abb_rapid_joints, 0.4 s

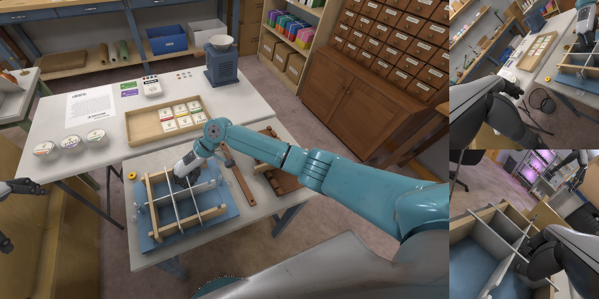R joints 46 18 -52 77 76 -67 -57, 458 -27 56, -4 8 -100, -3 100 8, 0, tips 15 39 124, 23 53 125, 6 53 125. L joints 12 34 12 132 47 -98 0, 413 313 218, 1 0 -100, -94 34 0, 96, tips 15 12 123, 21 -106 124, 4 -106 125. Torso joints 323. Base. Camera 133 -27 622, 58 -22 -78, -36 -93 0
T_ROB_R: MoveAbsJ [46.1,18.5,-52.3,76.6,76.0,-67.4,-57.1], vmax, fine, tool0;
T_ROB_R: g_MoveTo 0.0;
T_ROB_R: Set_thumb [15.3,39.0,123.5];
T_ROB_R: Set_index [23.5,53.0,125.3];
T_ROB_R: Set_middle [6.3,52.7,125.1];
T_ROB_L: MoveAbsJ [12.3,33.7,12.0,131.6,47.1,-97.9,-0.1], vmax, fine, tool0;
T_ROB_L: g_MoveTo 96.0;
T_ROB_L: Set_thumb [15.2,12.0,123.1];
T_ROB_L: Set_index [21.2,-105.6,124.2];
T_ROB_L: Set_middle [4.1,-106.2,125.3];
Set_torso [323.0];
Set_base [0.0,0.0,0.0];

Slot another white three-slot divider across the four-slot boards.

T_ROB_R: MoveAbsJ [46.3,18.8,-52.2,77.6,76.0,-68.0,-56.3], vmax, fine, tool0;
T_ROB_R: g_MoveTo 1.1;
T_ROB_R: Set_thumb [15.2,37.9,123.5];
T_ROB_R: Set_index [23.6,54.0,125.2];
T_ROB_R: Set_middle [6.5,53.7,125.1];
Set_base [-0.1,-0.1,0.0];
